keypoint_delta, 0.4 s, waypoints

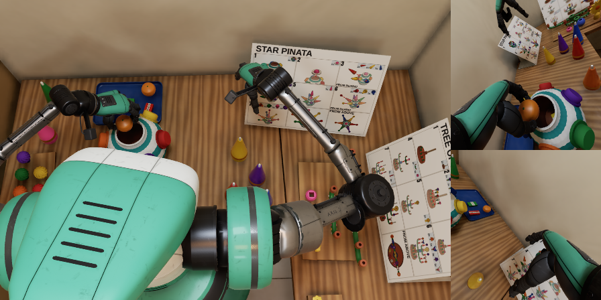R 59 1010 594, 1 100 0, -36 0 93, 96, tips 15 -12 123, 23 106 124, 6 106 125, -10 40 66, -21 39 60. L -299 1079 537, -1 100 1, -88 -1 -47, 43, tips 15 -16 125, 24 -73 126, 6 -74 125, -10 -42 56, -22 -42 51. Base. Camera 1312, 0 92 38, 100 0 0

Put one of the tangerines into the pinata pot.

R500500500t500500500i500500500m500500500r500501500l501500500 L505515491515501508490500491t501486498i499507499m500507498r500500500l500500500
